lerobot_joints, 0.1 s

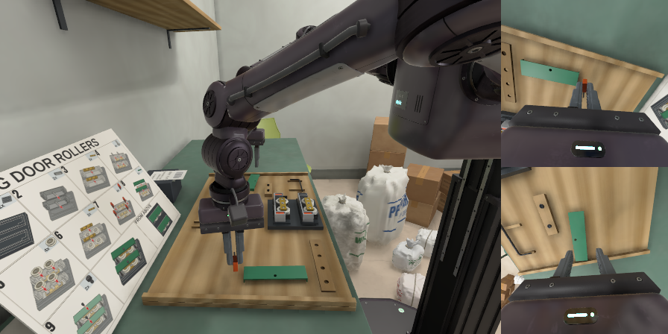R joints 112 36 -128 91 -65 17 -120, 531 -229 902, 0 0 -100, 99 -12 0, 44. L joints 107 37 -124 90 -67 13 63, 528 228 882, 0 0 -100, 98 19 0, 8. Torso joints 708. Base. Camera 459 624 1221, 7 -93 -36, -100 -7 -4
{"right_j1.pos": 112.3, "right_j2.pos": 35.8, "right_j3.pos": -128.0, "right_j4.pos": 90.9, "right_j5.pos": -65.3, "right_j6.pos": 17.3, "right_j7.pos": -120.4, "right_grip.pos": 40, "left_j1.pos": 107.3, "left_j2.pos": 37.2, "left_j3.pos": -124.1, "left_j4.pos": 90.4, "left_j5.pos": -66.6, "left_j6.pos": 13.2, "left_j7.pos": 62.6, "left_grip.pos": 7, "t1.pos": 708.5, "forward.pos": 0.0, "left.pos": 0.0, "turn_left.pos": 0.0}

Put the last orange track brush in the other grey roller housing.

{"right_j1.pos": 112.3, "right_j2.pos": 35.9, "right_j3.pos": -128.0, "right_j4.pos": 90.9, "right_j5.pos": -65.3, "right_j6.pos": 17.3, "right_j7.pos": -120.5, "right_grip.pos": 40, "left_j1.pos": 110.8, "left_j2.pos": 36.9, "left_j3.pos": -122.3, "left_j4.pos": 94.8, "left_j5.pos": -69.3, "left_j6.pos": 14.6, "left_j7.pos": 59.2, "left_grip.pos": 0, "t1.pos": 708.4, "forward.pos": 0.0, "left.pos": 0.0, "turn_left.pos": 0.0}
